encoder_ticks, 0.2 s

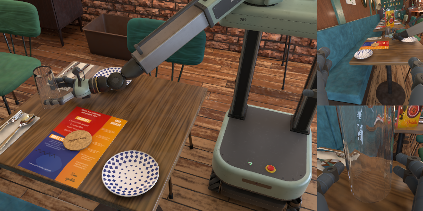R joints 42 62 265 51 29 46, 605 -794 43, 43 -89 -13, -90 -43 1, 85, tips 0 -53 145, 12 51 147, -12 48 146. L joints 12 75 132 86 -88 -27, 626 41 234, 22 -97 -7, -96 -20 -21, 126, tips 0 75 145, 12 -74 147, -12 -74 147. Torso joints 637. Camera 1268 -106 687, -72 -29 -63, -36 93 -2
2525,2755,265,2628,2383,2569,85,0,-53,145,12,51,147,-12,48,146,2182,2898,132,3031,1048,1740,126,0,75,145,12,-74,147,-12,-74,147,637

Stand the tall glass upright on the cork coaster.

2527,2757,272,2627,2379,2569,78,0,-50,145,12,47,147,-12,43,146,2182,2898,132,3031,1048,1740,126,0,75,145,12,-74,147,-12,-74,147,637
